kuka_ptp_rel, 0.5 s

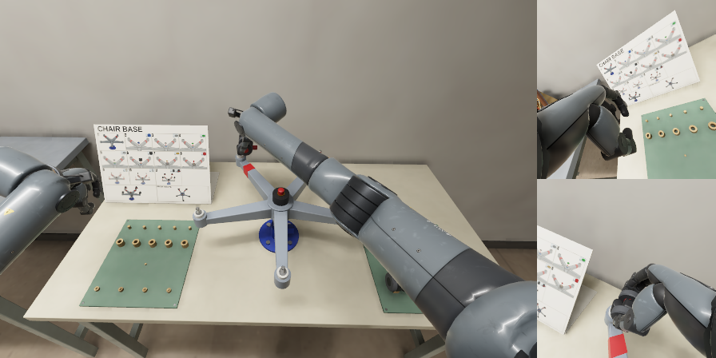R joints 66 15 -38 44 37 -54 50, 813 -49 248, 6 34 -94, 99 -15 1, 42, tips 17 17 123, 26 76 125, 6 75 125, -14 43 56. L joints 19 58 -17 112 38 -76 44, 602 348 260, 1 0 -100, -98 -17 -1, 10, tips 18 -28 108, 26 -65 109, 6 -43 75, -13 -41 67. Torso joints 681. Base. Head -10 43. Camera 132 -14 715, 72 -13 -68, -17 -98 0

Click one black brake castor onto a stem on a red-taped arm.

R: PTP_REL {A1 0.05, A2 0.31, A3 0.29, A4 0.99, A5 -0.20, A6 -0.86, A7 0.25}
R: GRIP(42.2)
R: SET_thumb({thumb_x -3.9, thumb_y -39.0, thumb_z 11.9})
R: SET_index({index_x 1.9, index_y 20.2, index_z 4.4})
R: SET_middle({middle_x 0.0, middle_y 20.4, middle_z 6.5})
L: PTP_REL {A1 -0.26, A2 0.08, A3 0.14, A4 0.23, A5 -0.04, A6 0.06, A7 0.06}
L: GRIP(10.6)
SET_base({forward 0.1, left 0.0, turn_left 0.05})
